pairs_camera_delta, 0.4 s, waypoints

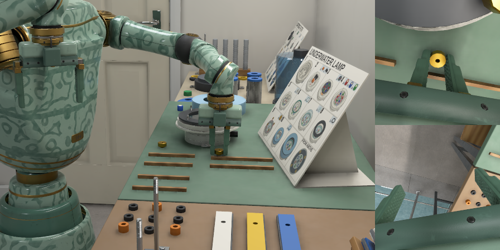R -289 -55 1191, -1 96 28, 91 -10 40, 110. L 84 66 1505, -1 96 28, 100 4 -8, 23. Base. Camera 1319, 0 -96 -28

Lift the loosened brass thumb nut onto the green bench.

R: position x=+0 y=+0 z=+0 | L: position x=+1 y=+4 z=+2 rotation rx=+0.1 ry=+0.1 rz=-0.2 grip=+15 | base forward=+0 left=+0 turn_left=+0.0
